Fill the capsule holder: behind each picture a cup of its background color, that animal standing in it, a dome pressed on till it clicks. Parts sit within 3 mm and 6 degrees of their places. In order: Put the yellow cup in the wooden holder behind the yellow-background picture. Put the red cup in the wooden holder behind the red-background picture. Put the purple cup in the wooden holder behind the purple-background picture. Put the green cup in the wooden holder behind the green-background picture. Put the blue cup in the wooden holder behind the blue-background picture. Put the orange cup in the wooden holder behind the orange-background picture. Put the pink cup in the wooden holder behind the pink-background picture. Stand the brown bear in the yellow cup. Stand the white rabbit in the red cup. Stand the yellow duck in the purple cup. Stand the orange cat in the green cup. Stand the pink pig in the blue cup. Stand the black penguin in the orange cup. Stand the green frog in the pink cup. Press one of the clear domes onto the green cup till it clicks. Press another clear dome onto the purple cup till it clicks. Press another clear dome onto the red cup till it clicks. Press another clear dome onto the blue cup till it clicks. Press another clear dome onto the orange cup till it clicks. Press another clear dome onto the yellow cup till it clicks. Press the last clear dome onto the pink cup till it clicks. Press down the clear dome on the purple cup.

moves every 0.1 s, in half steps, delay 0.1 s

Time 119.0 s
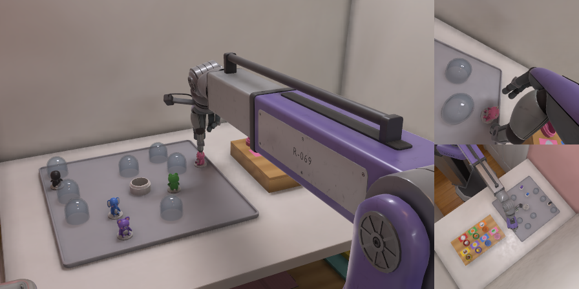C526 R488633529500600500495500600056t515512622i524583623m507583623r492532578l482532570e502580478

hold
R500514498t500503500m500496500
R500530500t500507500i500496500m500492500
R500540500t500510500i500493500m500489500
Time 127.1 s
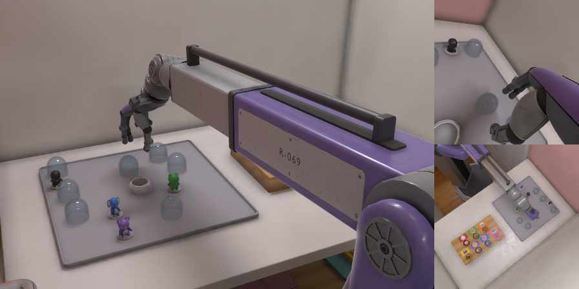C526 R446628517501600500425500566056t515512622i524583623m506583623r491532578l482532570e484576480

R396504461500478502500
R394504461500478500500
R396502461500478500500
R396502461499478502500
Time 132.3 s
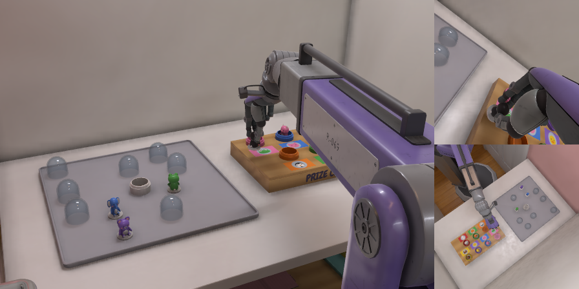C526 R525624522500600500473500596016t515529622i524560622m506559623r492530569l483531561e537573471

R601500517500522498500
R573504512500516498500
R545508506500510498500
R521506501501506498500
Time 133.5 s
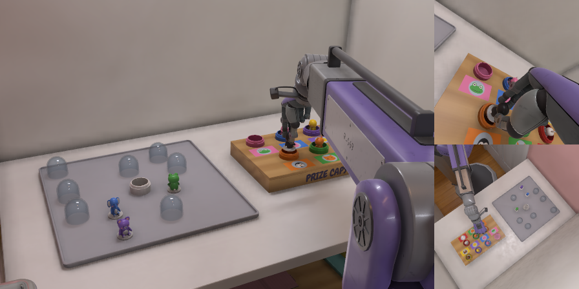C526 R544627525500600500488500599016t515529622i524560622m506559623r492530569l483531561e552575473

R500528500
R500522498
R500512498
hold
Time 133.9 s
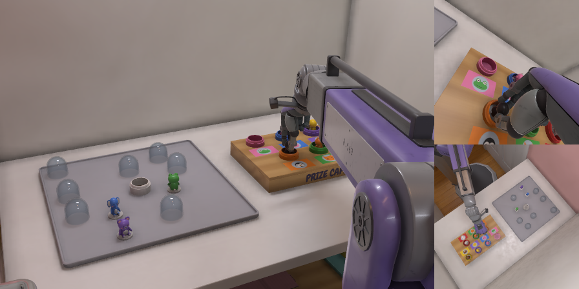C526 R544633525500600500488500599016t515529622i524560622m506559623r492530569l483531561e552580473

Rt499508498
hold
hold
R500498498500496502500t500504499i499499500m500498499r500500499
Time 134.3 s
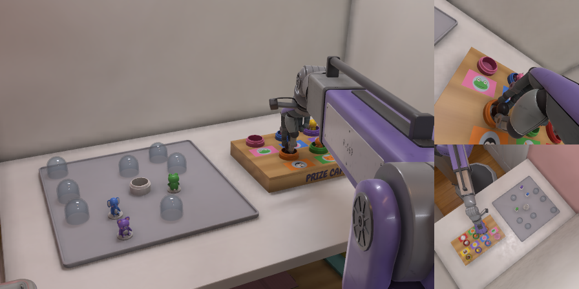C526 R544633525500600500488500599016t515529622i524560622m506559623r492530569l483531561e552580473

R500498498500494502500t501500500i500501500m500499500r500500499l500500499
R500500500500494500500t500499500m500501500r499500500l499500500
R500500500500494500500t500499500r499500500l500500501
R500500498500494500500t500499500i500501500m500501500r500500501l500500501
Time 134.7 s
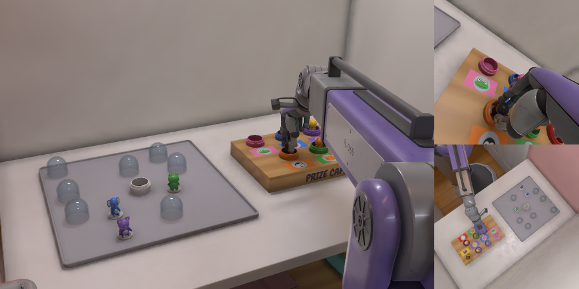C526 R544633525500600500484500599018t515527622i524561623m506560623r492529569l482531561e553580473

R500498498500494500500t500499500i500502500m500502500r501500500
R500494498t500495500i500506500m500505500
R498488499t500493500i500511501m500512500r500501503l500500502
R493470497t500491500i500513500m500514500l500501504
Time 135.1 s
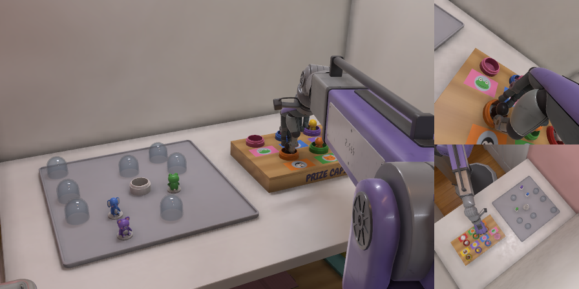C526 R544633525500600500481500598024t515525622i524564623m506563623r492530570l482531561e553580474

R484454493t500490500i500514500m500515500l500501507
R459448483t500490500i500512500m500513500r499501505l500501506
R432454471
R411474463t500497500l500501504
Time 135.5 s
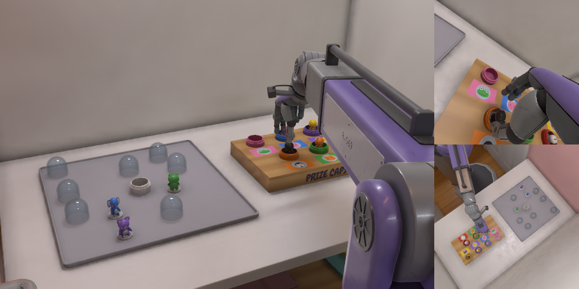C526 R539624523500600500481500598053t515513622i524581623m506581623r491531575l482532567e550574472

R403494461r500500502l500501502
R400508460r500500501
R400514460l500500501
R400514460
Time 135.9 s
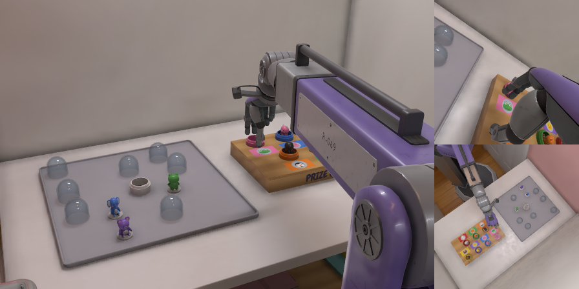C526 R519623515500600500481500598057t515512622i524583623m506583623r491531578l482533570e534572465

R400514460
R400512460
R400514460
R402514459
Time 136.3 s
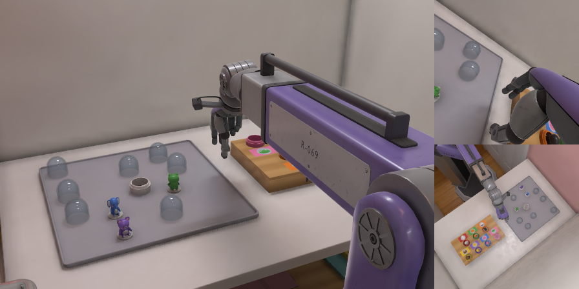C526 R498626507500600500481500598057t515512622i524583623m506583623r491531578l481532570e518574458

R402514459
R409514464
R420516467
R443516476
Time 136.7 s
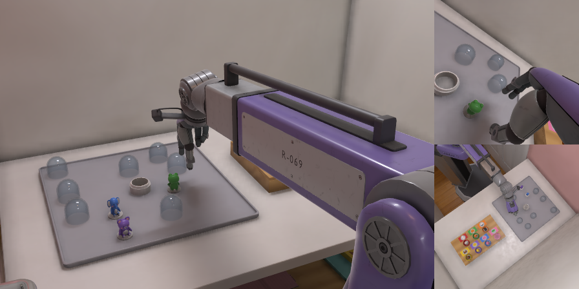C526 R479630500500600500481500598057t515512622i524583623m506583623r491531578l481532570e501577452

R466514485
R486508493
hold
hold
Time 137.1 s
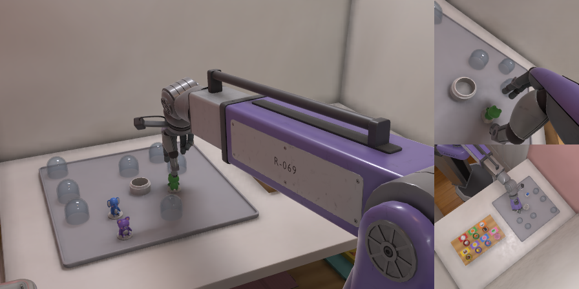C526 R473632497500600500481500598057t515512622i524583623m506583623r491531578l481532570e494579449

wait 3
R502500501
hold
hold
R502498500
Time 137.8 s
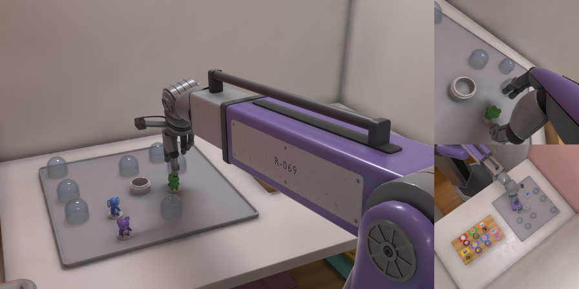C526 R473632497500600500481500598057t515512622i524583623m506583623r491531578l481532570e495580449

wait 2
R500514500t500504500i499501500m500496500
R500530500t500507500i499497500m500492500
R500538500t500510500i500494500m500489500
R502536500t500510500i500492500m500489500
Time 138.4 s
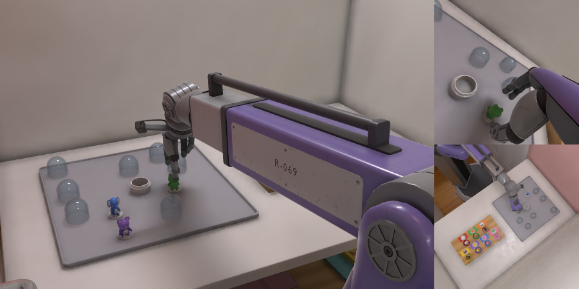C526 R473635498500600500481500598052t515514623i524583623m506580623r491531578l481532570e494582449

R502526500i500494499m500489499
R502514500i500495499m500489499
Rt500503500i500494500m500489500
R500502500t500505499i500492500m500496500
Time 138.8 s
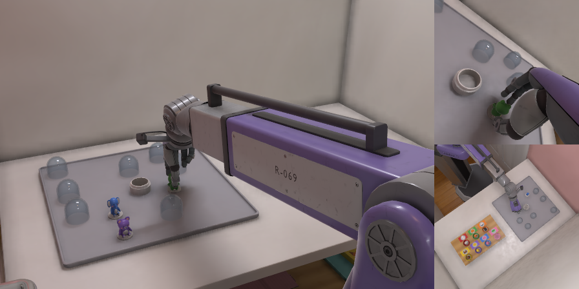C526 R473641498500600500481500598032t515524623i524575623m506566623r491531578l481532570e495587450

Rt500508499i500490500m500496500
Rt500510499i500489499m500497500
R501498498t500503500i500495500m500499500
Rt500504499m500496499r500499497l501500499
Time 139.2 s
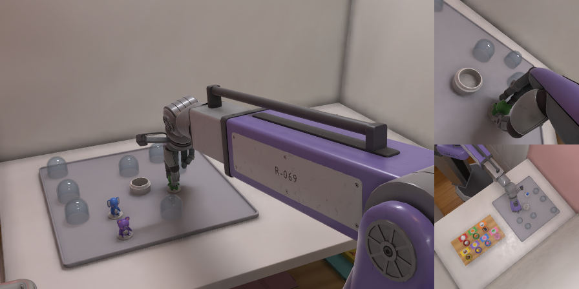C526 R473642498500600500481500598016t515531622i524564623m506560623r491531578l481532570e494587450

Rr500499496l502499496
R500496500t500505499i500499500m500495499
R505482503i500498500r500499496l501499496
R511468510r500499496l501500497
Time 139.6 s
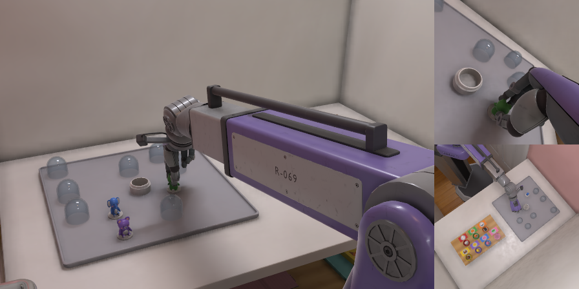C526 R473641498500600500481500598013t516532622i524563623m506558623r491530575l482531567e494587449

R531456526m500496499r500499496
R552452545500498500500
R570458562r500500497
R580472570
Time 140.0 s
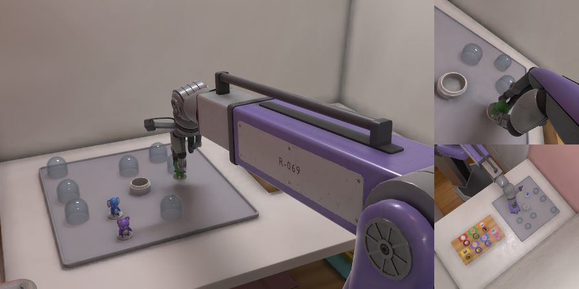C526 R479634503500600500480500598013t516532622i524562623m506558623r491529572l483531564e499581454

R583480573t500506498m500496498r500500497
R586482576m500495498r500500497l501500499
R586482576
R586484576i499498500r500500497
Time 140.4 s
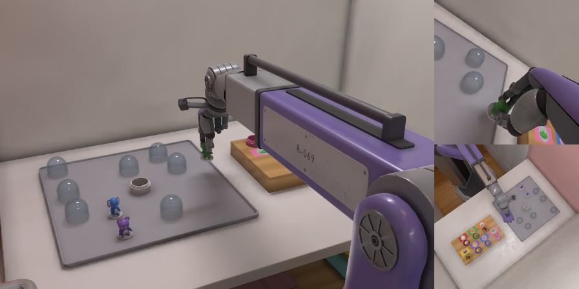C526 R495629517500600500480500598013t516532622i524562623m507558623r492530571l483531563e513577467

R585486574r500500497
R585486573
R580488570
R570492562
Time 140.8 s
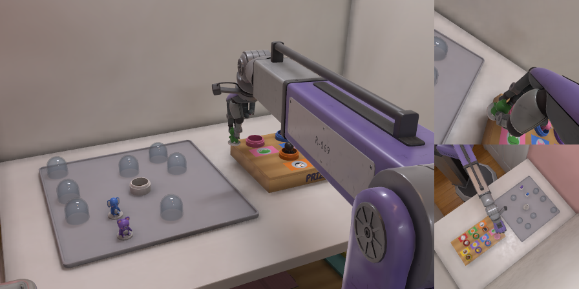C526 R512626533500600499480500598012t516532622i523562623m507558623r492529569l483531561e527575482

R552498545
R533502527
R515502511
R505500503
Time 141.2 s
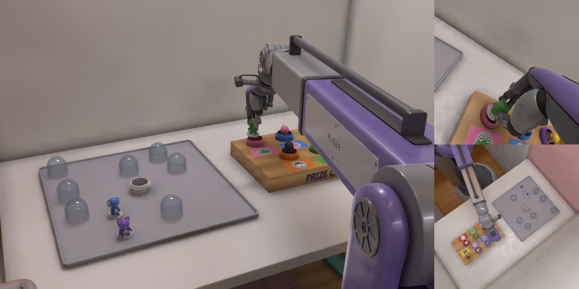C526 R524626543500600500480500598012t516532622i523562623m507557623r492529569l483531561e536574492

hold
hold
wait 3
R497498497i500499500m499495498
hold
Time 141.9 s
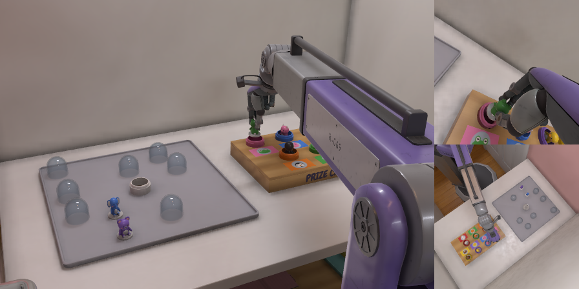C526 R524626544500600500480500598012t516532622i523562623m507557623r492529569l483531561e537575492

hold
hold
R504504499
R506512499
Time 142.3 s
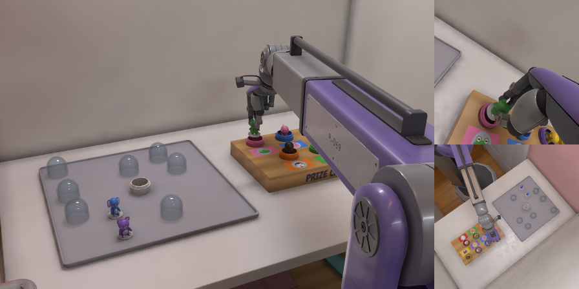C526 R524626544500600500480500598012t516532622i523562623m506557623r492529569l483531561e536575492

R504522499
R501526498
R500526498
R500520500
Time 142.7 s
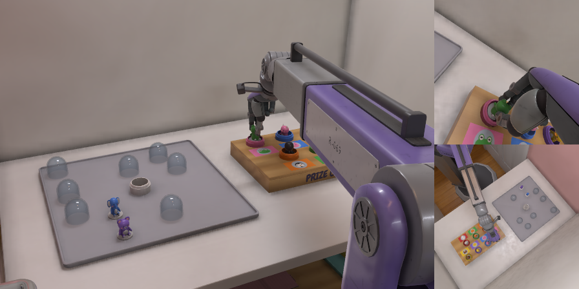C526 R525631543500600500480500598012t516532622i523562623m506557623r492529569l483531561e537578492

R500512500
hold
hold
hold
R500498498500504500500t500503499i500499500m500497499r500500499l501500500
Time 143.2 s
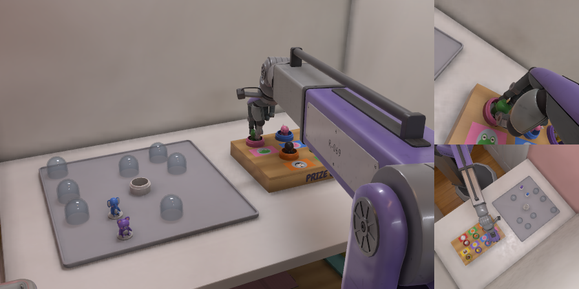C526 R525633544500600500480500598012t516532622i523562623m506557623r492529569l483531561e537581492

R500498498500506500500t500501500i500501500m500501500r500500501l500500501
R500498498500506500500t500499500r499500500l500500501
R501498498500506500500m500501500r500500499l500500501
R500498498500506500500t500499500i500501500m500501500r500500499l500500499
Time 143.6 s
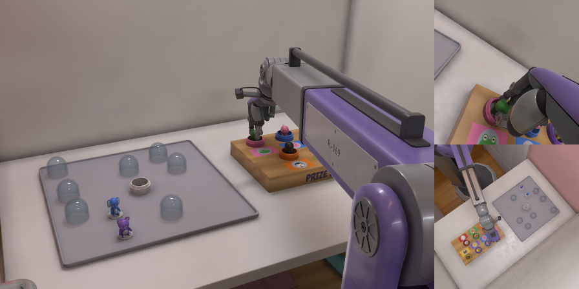C526 R525633544500600500484500599015t516531622i523563623m506559624r492529570l483531562e536581492

R500498498500506500500t500499500i500502500m500501500
R500494498t500495500i500505500m500505500r500501500l500500501
R498488499t500492500i500508500m500511499r500501503l500500502
R481478496t500490500i500510500m500514499l500501504
